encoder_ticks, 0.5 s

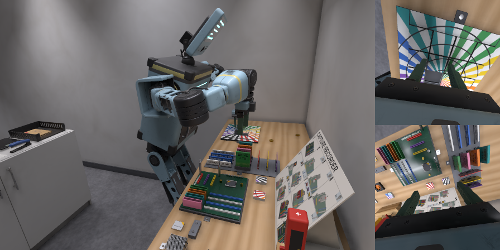R joints 112 47 -81 120 -81 99 -104, 398 -191 276, -1 0 -100, 4 100 0, 93. L joints 49 97 -70 127 70 -56 -50, 259 457 40, 0 -1 -100, 100 6 0, 54. Torso joints 471. Base. Camera 547 -1048 602, -41 85 -34, 91 41 -6
3319,2579,1127,3411,1125,3177,867,93,2607,3152,1256,3489,2847,1413,1481,54,471,0,0,2048

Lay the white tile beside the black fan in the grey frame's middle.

3247,2749,1110,3376,1048,3135,923,62,2629,3199,1296,3527,2913,1372,1457,54,471,0,0,2048
